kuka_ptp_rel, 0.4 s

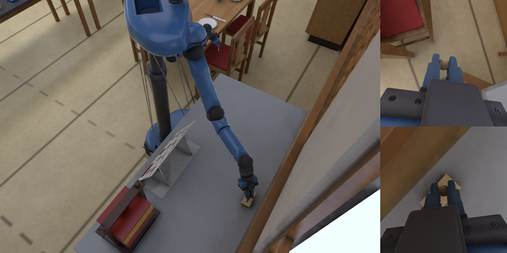R joints 76 45 47 -2 -61 5, 245 -906 103, 8 -49 -87, -99 -17 0, 16. L joints 19 -18 135 1 -86 -2, 405 325 130, 51 16 -85, 29 -96 0, 16. Torso joints 697. Base. Camera -179 -1375 1531, 12 57 -82, 98 -20 0

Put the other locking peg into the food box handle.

R: PTP_REL {A1 -0.01, A2 -0.06, A3 0.57, A4 0.01, A5 -0.52, A6 -0.01}
R: GRIP(0.4)
L: GRIP(0.3)
